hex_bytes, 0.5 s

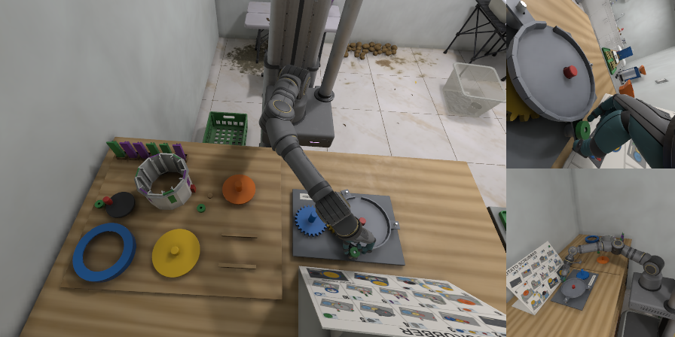R 291 724 175, 0 94 -34, 100 0 -1, 24, tips 13 14 105, 13 64 105, 5 37 62. Base. Camera 1621, 0 85 53, 100 0 0

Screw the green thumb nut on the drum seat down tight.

8017F9806800800800CE97FB83C7FE7FD7BF805800800800800800800
